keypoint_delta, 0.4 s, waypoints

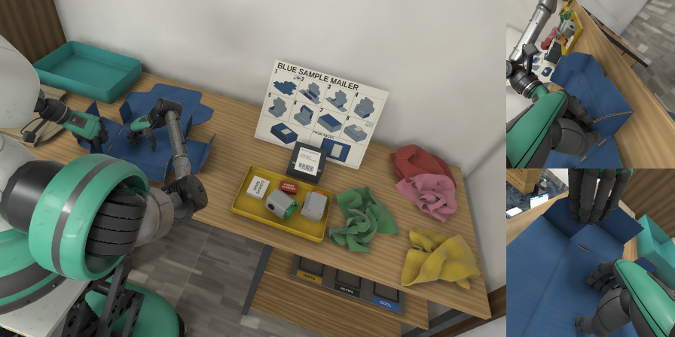R -278 837 802, 0 100 0, -95 0 31, 52, tips 15 13 125, 22 80 125, 4 80 125, -13 81 122, -27 83 109. L -406 785 738, 6 94 33, -98 0 17, 0, tips 16 -38 124, 21 -50 125, 3 -50 125, -12 -49 122, -27 -48 109. Base. Camera 854, 10 75 66, 99 -14 0

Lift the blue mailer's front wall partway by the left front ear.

R501508500506500496498501499t501500500i499499500m500502501r500500500l500501500 L512492560487515426487515426t502466482i497522489m502508495r501506496l500499500 B500500500
